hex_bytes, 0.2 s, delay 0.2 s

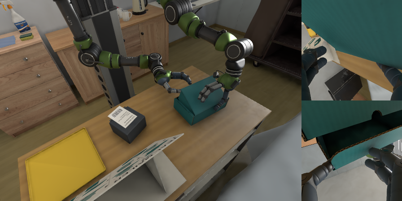R 117 481 541, 79 4 -62, 61 -15 78, 50, tips 0 -31 145, 12 39 147, -12 32 147. L 218 513 459, -62 68 -39, 71 70 8, 91, tips 0 55 146, 12 -54 147, -12 -54 147. Base. Camera 1430, -6 72 69, 100 8 0

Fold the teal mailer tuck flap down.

7F581F8026D77EC84995280084680680088780D8007F27F47FE7FD80480080080035F800800800800800800800800800800800800
